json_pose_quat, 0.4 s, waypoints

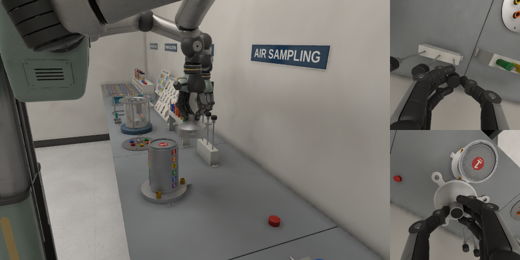R 457 -3 288, 2 0 -100, -63 78 -1, 23, tips 0 -18 145, 23 12 145, 0 23 148, -23 11 145. L 617 283 229, -1 0 -100, -20 98 0, 21, tips 0 18 145, 23 -9 144, 0 -21 147, -23 -9 144. Base. Camera 152 -817 527, 34 88 -32, 93 -36 2
{"right": {"position": [0.457, -0.003, 0.288], "rotation": [0.008, -0.331, 0.943, -0.003], "gripper": 0.023, "thumb": [0.000, -0.018, 0.145], "index": [0.023, 0.012, 0.145], "middle": [0.000, 0.023, 0.148], "ring": [-0.023, 0.011, 0.145]}, "left": {"position": [0.617, 0.283, 0.229], "rotation": [0.003, 0.100, -0.995, -0.002], "gripper": 0.021, "thumb": [0.000, 0.018, 0.145], "index": [0.023, -0.009, 0.144], "middle": [0.000, -0.021, 0.147], "ring": [-0.023, -0.009, 0.144]}, "base": [0.000, 0.000, 0.000]}

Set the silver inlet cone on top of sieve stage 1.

{"right": {"position": [0.377, -0.004, 0.291], "rotation": [0.005, -0.282, 0.959, -0.002], "gripper": 0.008, "thumb": [0.000, -0.010, 0.142], "middle": [0.000, 0.008, 0.143]}, "left": {"rotation": [0.003, 0.100, -0.995, -0.003], "gripper": 0.007, "thumb": [0.000, 0.010, 0.142], "index": [0.023, -0.010, 0.144], "middle": [0.000, -0.007, 0.143]}}
